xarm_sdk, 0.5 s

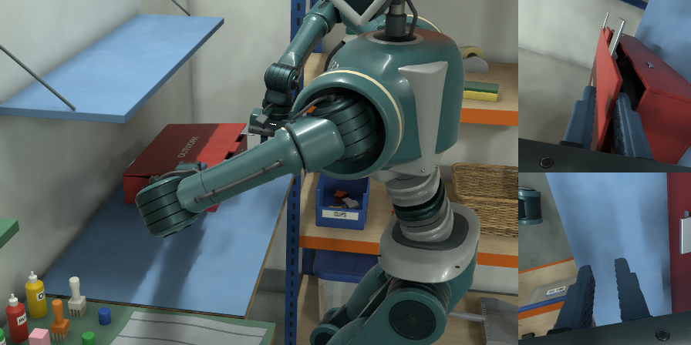R 341 -160 103, 13 3 -99, 97 22 13, 21. L 459 -49 100, 21 -98 -6, -11 4 -99, 18. Base. Camera -254 1274 799, 36 -83 -42, -92 -40 0
right.set_servo_cartesian([340.6, -160.0, 103.3, 172.4, 0.0, 103.1])
right.set_gripper_position(163)
left.set_servo_cartesian([459.1, -49.2, 100.3, -93.6, -5.8, -167.4])
left.set_gripper_position(139)
base.move(0.0, 0.0, 0.0)

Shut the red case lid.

left.set_servo_cartesian([456.3, -46.0, 95.7, -93.8, -4.7, -167.7])
left.set_gripper_position(137)
base.move(-0.1, 0.0, 0.0)
